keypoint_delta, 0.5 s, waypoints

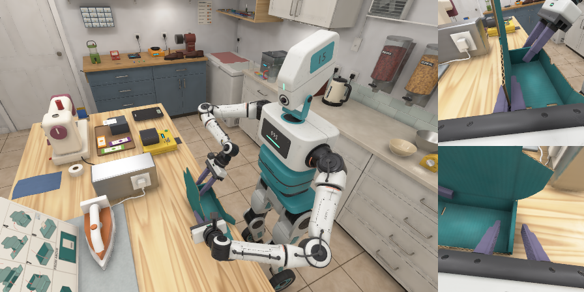R -67 836 770, -56 79 -25, -40 0 92, 50. L -62 814 609, -37 42 83, 92 2 40, 2. Base. Camera 874, 2 59 80, 100 -4 0

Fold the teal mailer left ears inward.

R499500499481501546522500455 L499501498543501519459500482
